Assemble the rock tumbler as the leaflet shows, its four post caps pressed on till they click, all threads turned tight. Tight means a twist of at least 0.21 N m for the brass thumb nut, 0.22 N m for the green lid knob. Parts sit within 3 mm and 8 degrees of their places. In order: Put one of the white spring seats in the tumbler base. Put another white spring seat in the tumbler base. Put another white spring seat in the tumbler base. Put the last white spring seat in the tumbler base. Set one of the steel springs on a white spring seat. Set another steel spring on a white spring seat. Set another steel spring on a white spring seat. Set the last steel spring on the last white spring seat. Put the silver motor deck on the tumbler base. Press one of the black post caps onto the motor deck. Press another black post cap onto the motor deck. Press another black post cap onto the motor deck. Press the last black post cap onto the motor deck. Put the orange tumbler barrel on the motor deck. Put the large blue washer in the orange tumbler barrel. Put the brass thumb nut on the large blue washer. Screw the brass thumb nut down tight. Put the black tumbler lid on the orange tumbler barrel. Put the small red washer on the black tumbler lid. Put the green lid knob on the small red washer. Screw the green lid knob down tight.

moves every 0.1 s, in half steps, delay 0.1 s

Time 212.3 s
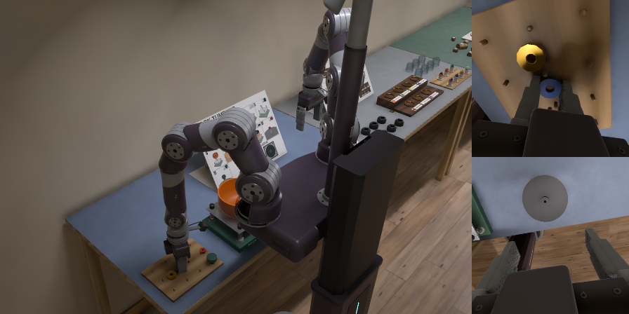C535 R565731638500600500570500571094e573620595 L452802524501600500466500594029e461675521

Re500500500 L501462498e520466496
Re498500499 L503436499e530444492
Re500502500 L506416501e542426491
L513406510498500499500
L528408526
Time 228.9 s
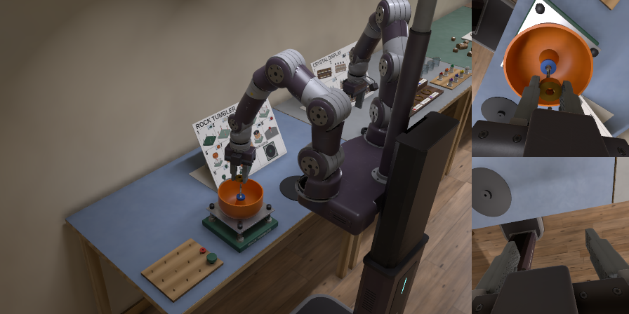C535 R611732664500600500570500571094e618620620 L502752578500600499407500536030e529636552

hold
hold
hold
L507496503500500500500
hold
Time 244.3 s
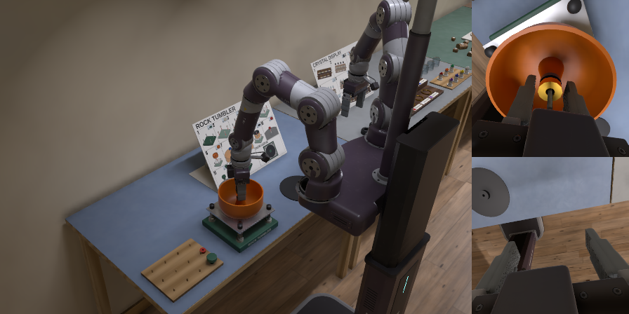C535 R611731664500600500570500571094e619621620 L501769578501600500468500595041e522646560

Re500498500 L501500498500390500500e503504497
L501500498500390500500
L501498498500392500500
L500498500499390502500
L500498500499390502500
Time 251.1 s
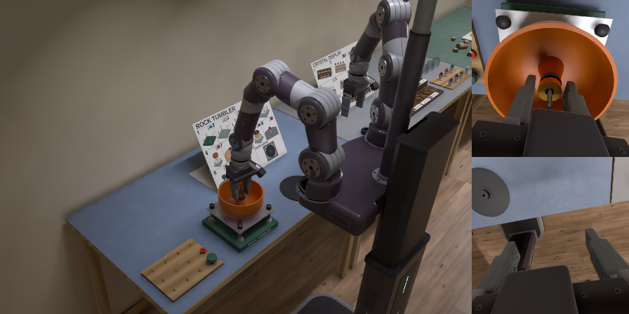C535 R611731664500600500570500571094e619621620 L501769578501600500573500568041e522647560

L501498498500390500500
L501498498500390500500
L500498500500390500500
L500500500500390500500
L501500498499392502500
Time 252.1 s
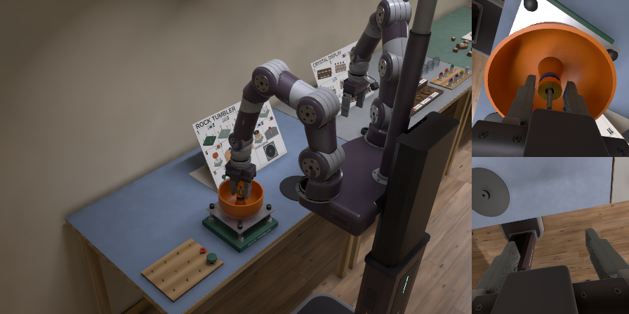C535 R611731664500600500570500571094e619621620 L502769578501600500404501527041e521647560

L501500498499400502500
L501500498500440500500
hold
hold
L501498498500500500483
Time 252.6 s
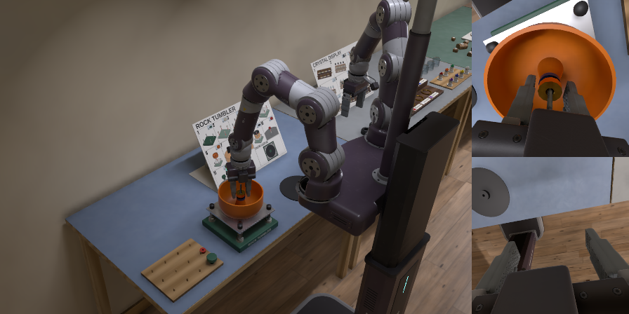C535 R611731664500600500570500571094e619621620 L501769578501600500402501480041e521647560

hold
hold
hold
L501498498502510501492
L501498498502550501500
L501498498500588500500
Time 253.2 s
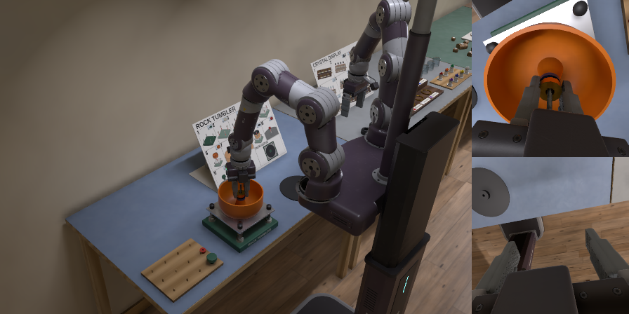C535 R611731664500600500570500571094e619621620 L501769578501600500402501483029e521647560

L501498498500604500500
L501498498502610501500
L501498498500612500500
Re499500502 L501498498500610500500e504504495
L501498498501608498500
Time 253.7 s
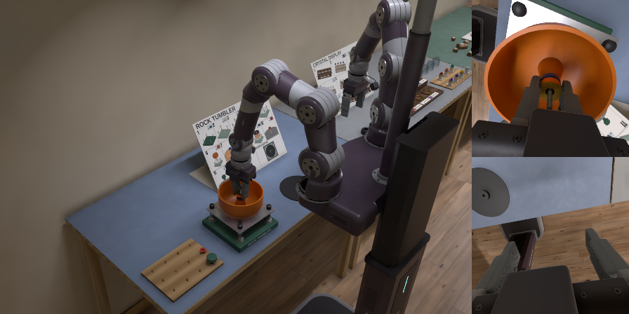C535 R611731664500600500570500571094e619620620 L501769578500600500433501575029e522647560

L501498498501608498500
L501498498501610498500
L501498498500610500500
L501498498500610500500
L501498498500610500500
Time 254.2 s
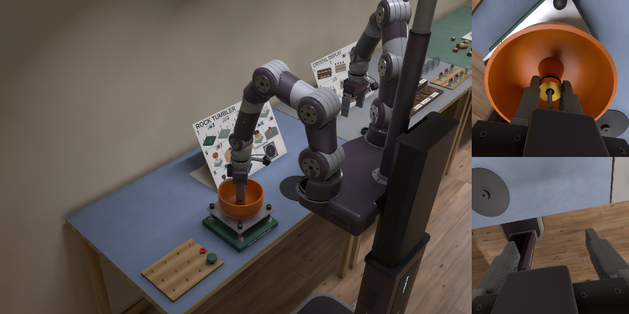C535 R611731664500600500570500571094e619620620 L501769578501600500527500596029e522647560

L501498498501610498500
L501498498501610498500
L501498498500608500500
L501498498503610499500
L501498498501610498500
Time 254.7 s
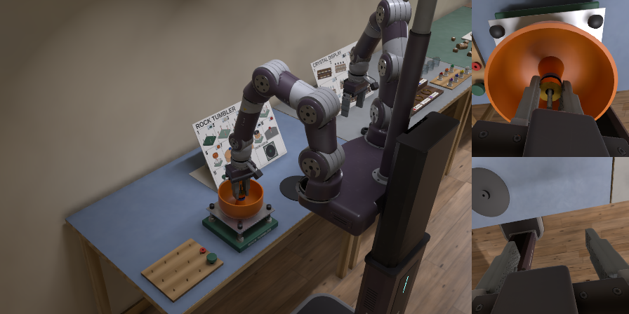C535 R611731664500600500570500571094e619620620 L501769578500600499593500538029e522647560

Re499500502 L501498498501610498500e504504495
L501498498501610498500
L501498498501610498500
L501498498501608498500
L501498498501610498500
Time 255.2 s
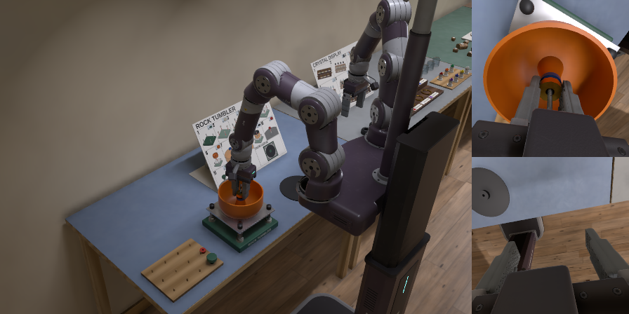C535 R611731664500600500570500571094e619620621 L501769578500600500575500434029e522647560

L501498498501610498500
L501498498501610498500
L501498498501610498500
L501498498501600498500
L501498498500560500500
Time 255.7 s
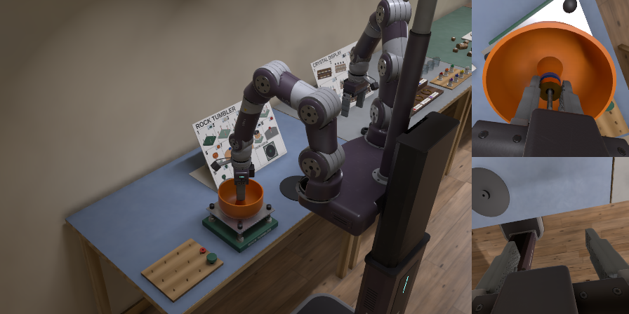C535 R611731664500600500570500571094e619620621 L501769578500600500495500400029e522647560

L501498498500522500500
hold
hold
L501498498500498500511
hold
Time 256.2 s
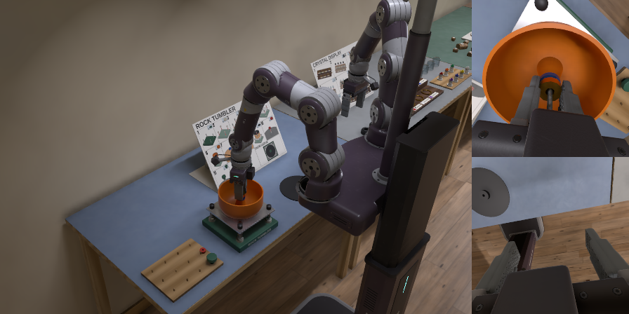C535 R611731664500600500570500571094e619620621 L501769578501600500468500405029e522647560

L501498498500500500500
hold
L503500499500490500500
L503500499500450500500
L501498498500412500500
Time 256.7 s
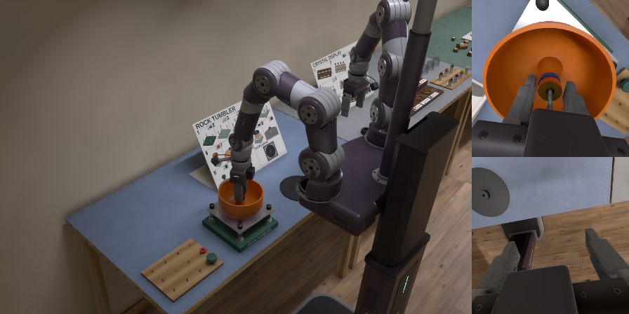C535 R611731664500600500570500571094e619620621 L501769578501600500471500404040e522647560

L501498498500394500500
L501498498500392500500
L501500498500390500500
L501500498500390500500
L501498498498392499500
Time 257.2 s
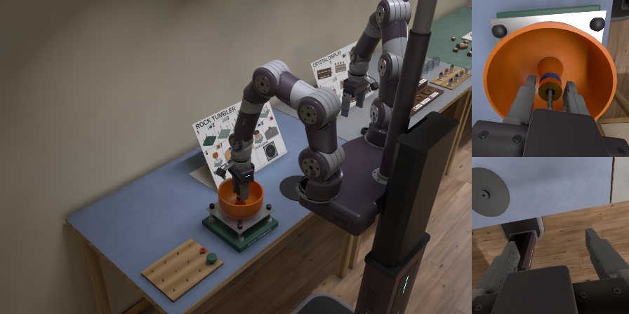C535 R611731664500600500570500571094e619620621 L501769578501600500566500425040e522647560

L501498498498392499500
L501498498499390502500
L501498498499390502500
L501498498500392500500
L501498498500390500500
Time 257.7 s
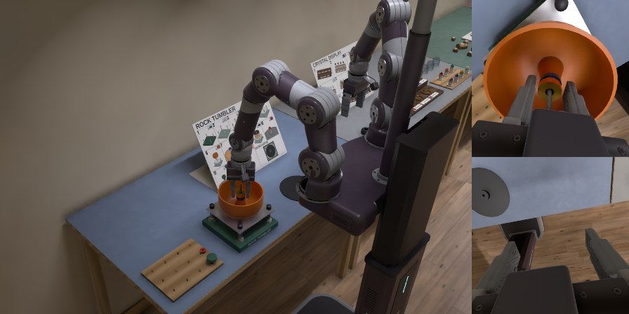C535 R611731664500600500570500571094e619620621 L501769578500600500600500505040e522647560

L501498498500388500500
L501500498500390500500
L501500498500390500500
L501498498500390500500
L501498498500390500500
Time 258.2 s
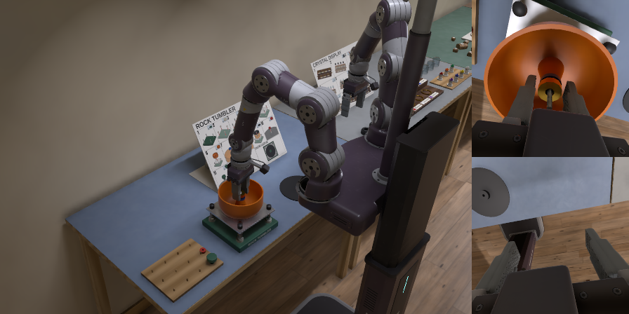C535 R611731664500600500570500571094e619620621 L501769578501600500549500587040e521647560

L503500499500390500500
L503500499500392500500e505500498
L501498498500390500500
L501498498500392500500
L501498498499392502500
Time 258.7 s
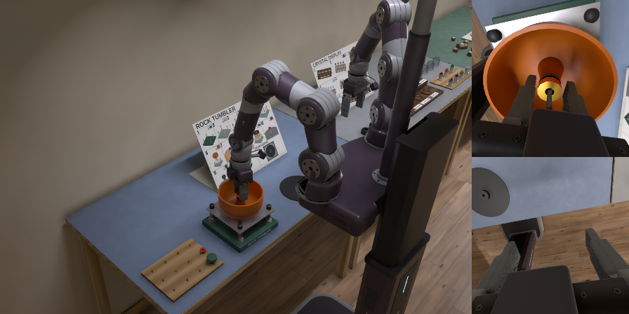C535 R611731664500600500570500571094e619621620 L502769578501600500452501588040e522647560

L501498498499390502500
L501498498500390500500
L501498498500390500500
L501500498500400500500
L501500498500440500500
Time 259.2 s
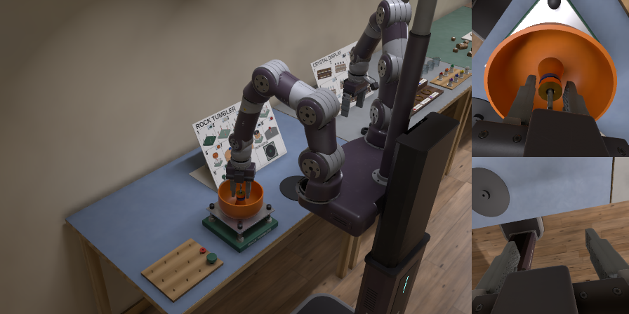C535 R611731664500600500570500571094e619621620 L502769578501600500400501507040e521647560

L501498498500480500500
hold
L501498498500500500479
hold
hold
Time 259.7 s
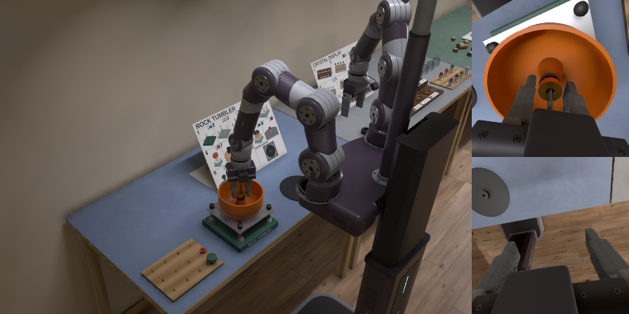C535 R611731664500600500570500571094e619621620 L501769578501600500402501480031e521647560

hold
L501500498500512500500
L501500498500552500500
L501500498500590500500
L501500498502608501500
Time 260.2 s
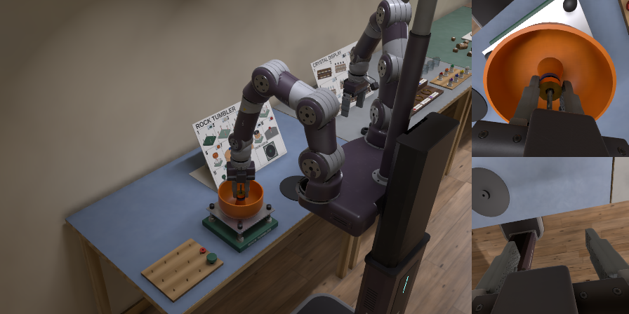C535 R611731664500600500570500571094e619621620 L501769578501600500401501515030e521647560

L501500498502612501500
L501500498500614500500
L501500498500614500500
L501500498500612500500
Re500498500 L501500498501614498500e504504495
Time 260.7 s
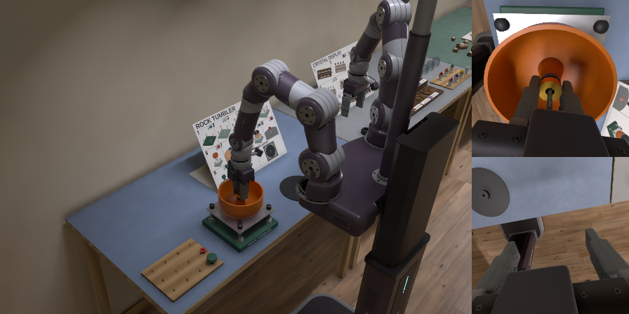C535 R611731664500600500570500571094e619621620 L501769578500600500453501588030e521647561

L501500498501614498500
L501500498503614499500
L501500498502612501500
L501500498500614500500
L501500498501612498500
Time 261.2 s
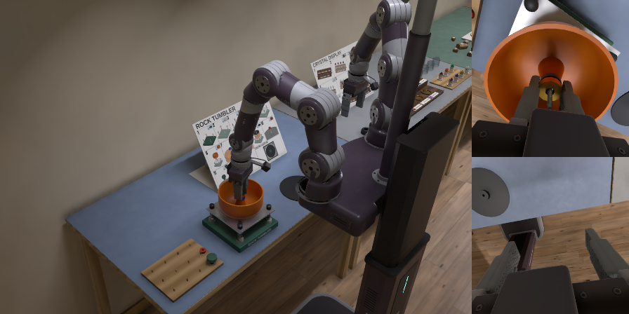C535 R611731664500600500570500571094e619621620 L501769578500600500561500579030e522647560

L501500498501612498500
L501500498501612498500
L501500498501614498500
L501500498501614498500
L501500498501614498500
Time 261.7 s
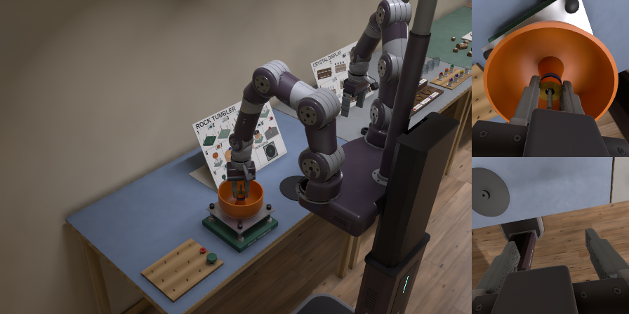C535 R611731664500600500570500571094e619621620 L501770578500600500600500499030e522647560

L503500499501614498500
L503500499500614500500
L503500499500612500500
L503500499500606500500
L503500499500578500500
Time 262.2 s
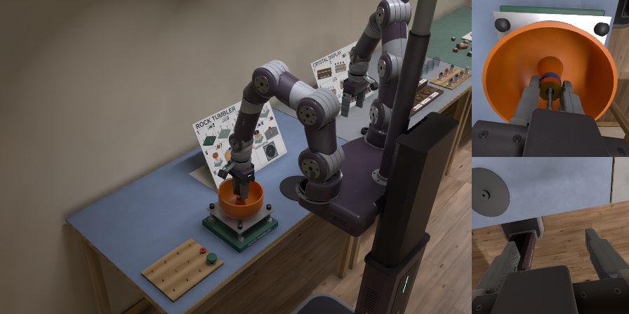C535 R611731664500600500570500571094e619621620 L501770578500600500542500409030e522647560

Re500498500 L503500499500552500500e504504495
L501500498501538498500
L501500498501536498500
L501498498500498500500
hold
